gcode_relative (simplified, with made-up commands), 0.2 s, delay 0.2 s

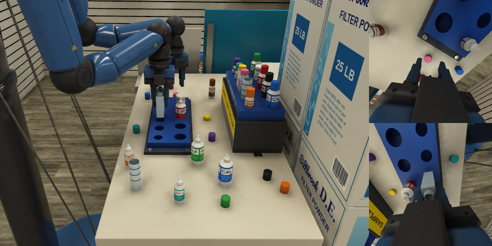R 358 44 89, 0 -1 -100, -98 18 0, 29. L 446 252 62, 0 -1 -100, -99 -16 0, 44. Base. Camera 235 -916 566, 18 85 -50, 98 -20 1

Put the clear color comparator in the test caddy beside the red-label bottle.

T1 G91 G1 X-0.1 Y0.5 Z0.0 A0.0 B0.0 C0.0 S0.0
T2 G91 G1 X0.7 Y0.4 Z-1.3 A0.2 B0.0 C-0.2 S44.4
